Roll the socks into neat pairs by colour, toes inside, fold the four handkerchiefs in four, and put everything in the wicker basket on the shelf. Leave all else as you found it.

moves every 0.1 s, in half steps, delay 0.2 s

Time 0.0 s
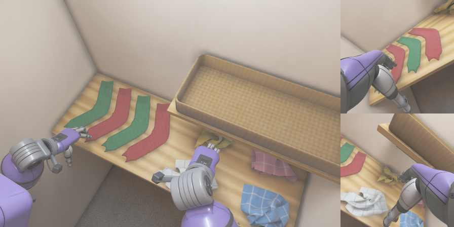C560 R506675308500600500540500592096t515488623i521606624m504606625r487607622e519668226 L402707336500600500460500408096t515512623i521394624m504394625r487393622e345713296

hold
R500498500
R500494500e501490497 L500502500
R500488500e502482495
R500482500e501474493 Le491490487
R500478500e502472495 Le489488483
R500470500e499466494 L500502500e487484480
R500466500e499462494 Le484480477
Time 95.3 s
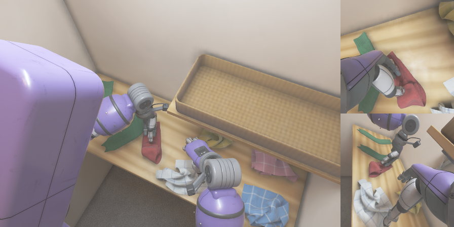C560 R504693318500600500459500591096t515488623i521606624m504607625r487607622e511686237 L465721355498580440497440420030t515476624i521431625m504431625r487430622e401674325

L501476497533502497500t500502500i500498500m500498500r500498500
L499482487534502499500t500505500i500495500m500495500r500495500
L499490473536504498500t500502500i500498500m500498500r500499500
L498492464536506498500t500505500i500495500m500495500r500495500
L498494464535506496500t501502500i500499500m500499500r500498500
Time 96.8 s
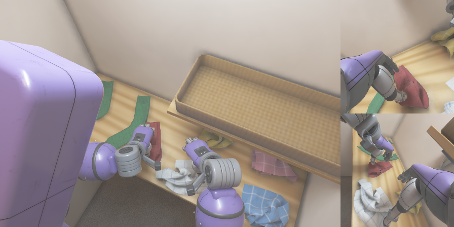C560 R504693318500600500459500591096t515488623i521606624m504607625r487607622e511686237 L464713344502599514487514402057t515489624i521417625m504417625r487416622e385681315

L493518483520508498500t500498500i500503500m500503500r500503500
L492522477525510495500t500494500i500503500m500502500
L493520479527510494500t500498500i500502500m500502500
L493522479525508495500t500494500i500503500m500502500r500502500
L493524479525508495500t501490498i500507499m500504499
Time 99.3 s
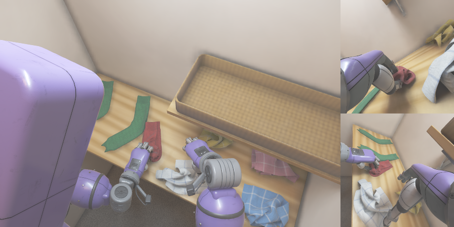C560 R504693318500600500459500591096t515488623i521606624m504607625r487607622e511687237 L462729338514585551478553418008t517459621i521437624m504436624r487438622e377684306

Lt501487496i500510497m501505499
L499502503t502477490i500516494m501508497r500501500
L500502504t504468482i499522490m501511495
Lt504467480i499524489m500512495r500502500
L502504503
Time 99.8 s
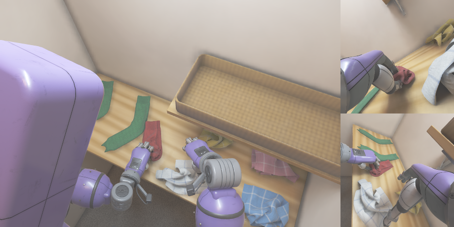C560 R504693318500600500459500591096t515488623i521606624m504607625r487607622e511687237 L463729339514585551478553418005t517459622i521438625m504438624r487441622e377684307

hold
L500504504i503526489m501512495r500502500
hold
Lt505468481m501513495
hold
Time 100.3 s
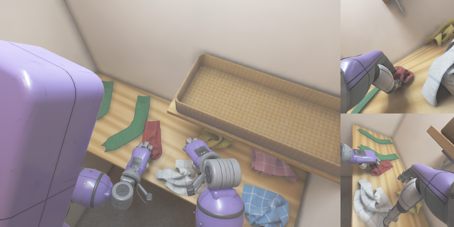C560 R504693318500600500459500591096t515488623i521606624m504607625r487607622e511687237 L463729340514585551478553418003t516457621i519438625m504440624r487443622e377684307

Lt504467480i498527488
Lm501513494r500501500
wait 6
Lr500501499
hold
hold
hold
hold
hold
Li498528488
hold
Lt503466479m501514494
Li499528487
L499502503r500501500
L500496504490498503500
L501488506481496506500e504492516
L502482508476494507500t504465479
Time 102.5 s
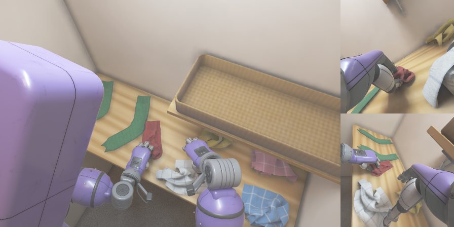C560 R504693318500600500459500591096t515488623i521606624m504607625r487607622e511687237 L463729340514585551478553418002t517457621i520438626m504441625r487446621e377684307

L503480510475494505500
L504478507473492506500
L504478507473494506500i499529487m501514494
L504482511470494508500t504465478
L502488515467494507500
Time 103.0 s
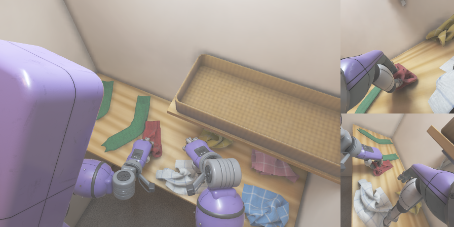C560 R504693318500600500459500591096t515488623i521606624m504607625r487607622e511686237 L463725341507595532480532407002t517457622i520438626m504441625r487447621e380683311

L503488517464494506500m500515493r500501500
L501490518464494505500e517488527
L501490518464494505500t503464477
L502490520464494506500t503463477
L504490519464494506500m499514493
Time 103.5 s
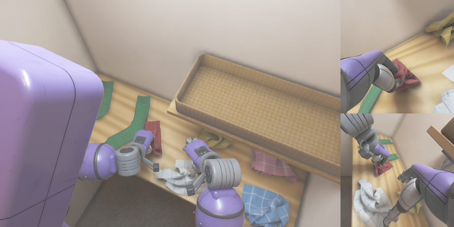C560 R504693318500600500459500591096t515488623i521606624m504607625r487607622e511687237 L464722344501600502484502401002t518458622i522440626m506442625r487447621e384680317

L501492518463494507500r500501500
L501496518465494504500i497528487
L502500520470494503500m500514493
L500504521470494503500
L500506521470494503500i498529486
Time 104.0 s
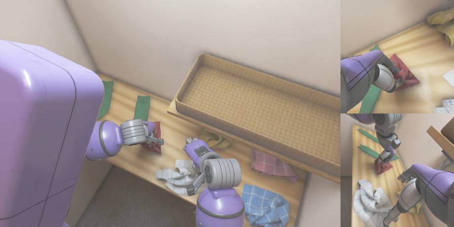C560 R504693318500600500459500591096t515488623i521606624m504607625r487607622e511687237 L464720347497597474489474404002t518458623i522440626m505442625r487448621e389678320

L500506521470494501500
L502506520470494501500
L501506522471494502500
L500508521471494502500
L501512518475494500500
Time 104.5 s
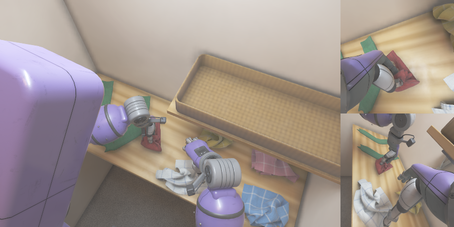C560 R504693318500600500459500591096t515488623i521606624m504607625r487607622e511687237 L464721352498585447495447415002t518459623i521440626m505443625r487448621e396675325

L500518516479494500500
L500522516482494501500
L500522516482496501500
L501514511488498500500
L500506504496498500500
